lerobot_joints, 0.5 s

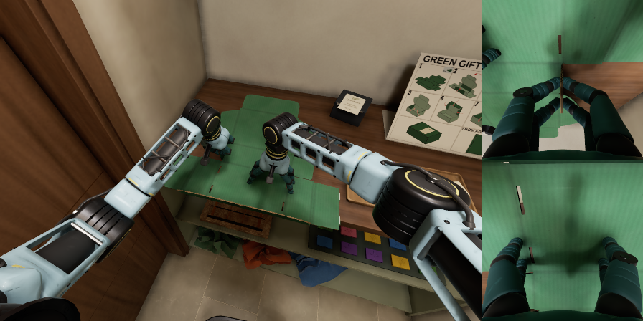R joints 70 1 -89 48 75 -78 -36, 544 -11 834, 0 0 -100, 10 99 0, 112, tips 19 -66 131, 19 66 131, -19 66 131, -19 -66 131. L joints 37 17 -31 84 23 -84 -68, 611 166 890, 43 -4 -90, 10 99 0, 0, tips 19 5 130, 19 -8 130, -19 -8 131, -19 5 130. Torso joints 730. Base. Head 10 50. Camera 126 14 1426, 63 11 -77, 17 -99 0
{"right_j1.pos": 70.4, "right_j2.pos": 1.3, "right_j3.pos": -88.8, "right_j4.pos": 48.3, "right_j5.pos": 74.7, "right_j6.pos": -77.6, "right_j7.pos": -35.7, "right_grip.pos": 100, "right_thumb_x.pos": 18.6, "right_thumb_y.pos": -65.9, "right_thumb_z.pos": 131.4, "right_index_x.pos": 18.6, "right_index_y.pos": 66.1, "right_index_z.pos": 131.1, "right_middle_x.pos": -18.6, "right_middle_y.pos": 66.5, "right_middle_z.pos": 131.4, "right_ring_x.pos": -18.6, "right_ring_y.pos": -65.9, "right_ring_z.pos": 131.0, "left_j1.pos": 36.7, "left_j2.pos": 17.4, "left_j3.pos": -31.3, "left_j4.pos": 83.7, "left_j5.pos": 22.6, "left_j6.pos": -83.7, "left_j7.pos": -68.1, "left_grip.pos": 0, "left_thumb_x.pos": 18.6, "left_thumb_y.pos": 4.7, "left_thumb_z.pos": 130.1, "left_index_x.pos": 18.6, "left_index_y.pos": -7.7, "left_index_z.pos": 130.4, "left_middle_x.pos": -18.6, "left_middle_y.pos": -7.7, "left_middle_z.pos": 130.5, "left_ring_x.pos": -18.6, "left_ring_y.pos": 4.9, "left_ring_z.pos": 130.2, "t1.pos": 730.2, "forward.pos": 0.0, "left.pos": 0.0, "turn_left.pos": 0.0, "pan.pos": 9.9, "tilt.pos": 50.2}

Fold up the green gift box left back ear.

{"right_j1.pos": 69.4, "right_j2.pos": 0.3, "right_j3.pos": -89.3, "right_j4.pos": 46.0, "right_j5.pos": 74.5, "right_j6.pos": -76.4, "right_j7.pos": -37.0, "right_grip.pos": 90, "right_thumb_x.pos": 17.7, "right_thumb_y.pos": -60.8, "right_thumb_z.pos": 133.5, "right_index_x.pos": 18.6, "right_index_y.pos": 58.4, "right_index_z.pos": 133.8, "right_middle_x.pos": -18.6, "right_middle_y.pos": 61.1, "right_middle_z.pos": 133.6, "right_ring_x.pos": -18.6, "right_ring_y.pos": -59.0, "right_ring_z.pos": 133.7, "left_j1.pos": 19.0, "left_j2.pos": 25.2, "left_j3.pos": -30.9, "left_j4.pos": 102.3, "left_j5.pos": 9.9, "left_j6.pos": -64.7, "left_j7.pos": -59.7, "left_grip.pos": 0, "left_thumb_x.pos": 18.6, "left_thumb_y.pos": -18.2, "left_thumb_z.pos": 115.8, "left_index_x.pos": 18.6, "left_index_y.pos": 24.5, "left_index_z.pos": 106.9, "left_middle_x.pos": -18.6, "left_middle_y.pos": 24.5, "left_middle_z.pos": 107.1, "left_ring_x.pos": -18.6, "left_ring_y.pos": -26.9, "left_ring_z.pos": 106.5, "t1.pos": 729.2, "forward.pos": -0.1, "left.pos": 0.1, "turn_left.pos": 0.0, "pan.pos": 9.9, "tilt.pos": 50.2}
